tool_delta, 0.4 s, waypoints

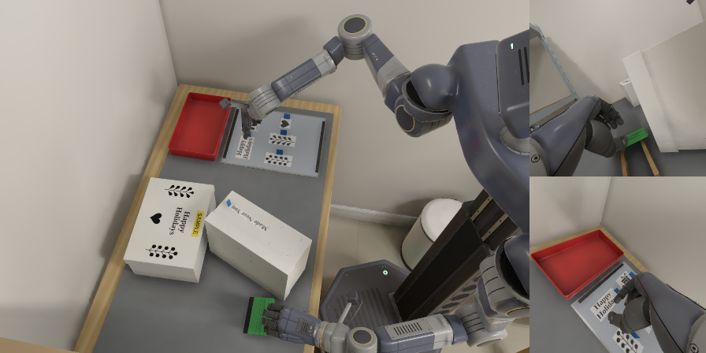R -55 1079 873, -15 97 -19, -14 17 98, 8, tips 15 30 125, 15 63 125, 7 44 74, -10 40 66, -22 38 59. L 37 1127 320, -48 80 37, 82 56 -14, 20, tips 15 -29 125, 21 -64 126, 4 -65 125, -12 -65 122, -28 -67 109. Base. Camera 1209, 1 84 55, 100 -1 0

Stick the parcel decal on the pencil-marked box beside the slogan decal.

R453657528492514543501t500499500i500500500m500500499r500500500l500500500 L500500500500500500500t500500500i500500499m500500500r500500500l500500500 B500500500
